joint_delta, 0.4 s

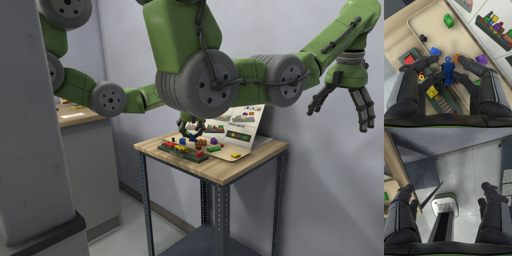R joints 13 12 63 45 127 149 -149, 591 -289 205, 14 9 -99, -19 -97 -12, 126, tips 18 -74 147, 18 74 147, -18 74 147, -18 -74 147. L joints -9 -28 76 50 122 100 -60, 537 238 72, 32 40 -86, 79 -61 1, 34, tips 18 25 147, 18 -25 147, -18 -14 144, -18 16 145. Torso joints 773. Base. Camera -179 -492 389, 67 68 -28, 70 -71 -4

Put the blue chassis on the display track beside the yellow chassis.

R500499501501500500500500 L388570506403306786719499m500512495r500486494 B500500500
